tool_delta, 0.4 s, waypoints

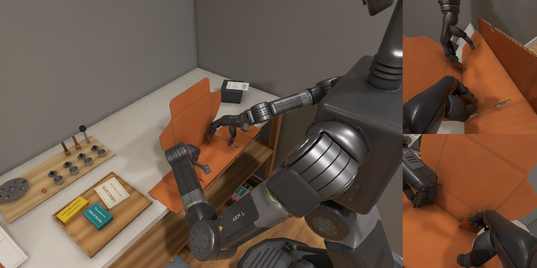R 50 770 883, -30 96 1, -82 -26 51, 72, tips 15 3 124, 21 90 125, 4 90 125, -12 92 122, -27 91 108. L -82 800 755, -21 96 20, -46 8 -88, 0, tips 18 -38 124, 23 -50 125, 5 -49 124, -12 -48 121, -27 -50 108. Base. Camera 1639, -3 64 76, 100 5 0

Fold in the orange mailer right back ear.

R506509507494497507501t500500500i500500500m500501500r500500500l500502499 L507504518498502501500t502471487i497516492m500505497r500502500l500500500 B500500500
